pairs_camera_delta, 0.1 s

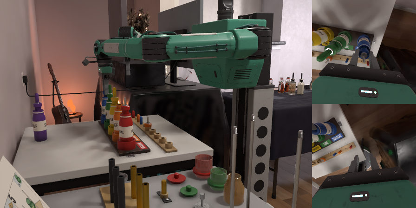R -151 -169 1519, 2 98 20, -10 -20 98, 33. L -240 -59 1346, 1 98 20, -34 -18 92, 30. Base. Camera 368, -1 -98 -20

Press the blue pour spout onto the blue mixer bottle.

R: position x=+0 y=+0 z=+0 | L: position x=+0 y=+2 z=+0 rotation rx=-0.1 ry=+0.0 rz=-0.3 grip=+14 | base forward=+0 left=+0 turn_left=+0.0
